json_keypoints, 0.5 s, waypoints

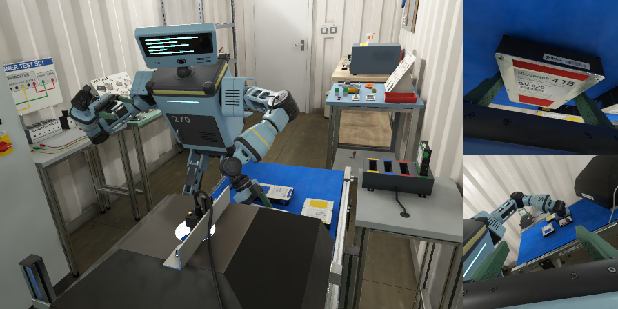R 429 -129 348, 2 99 -12, 96 -6 -28, 110. L 534 486 19, 5 57 -82, -99 11 1, 110. Base. Camera 1454 764 667, -85 -35 -39, -36 93 -6
{"right": {"points": [426.9, -248.1, 362.9, 367.1, -125.4, 366.4, 491.7, -132.6, 329.8]}, "left": {"points": [527.2, 418.4, 117.2, 469.1, 493.4, 19.1, 598.4, 479.5, 18.1]}, "base": [0.0, 0.0, 0.000]}

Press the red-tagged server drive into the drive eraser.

{"right": {"points": [426.9, -248.0, 362.9, 367.2, -125.4, 366.3, 491.7, -132.6, 329.7]}, "left": {"points": [528.3, 418.3, 116.0, 478.9, 492.4, 18.2, 589.7, 480.5, 16.6]}, "base": [-0.8, 0.2, 0.000]}
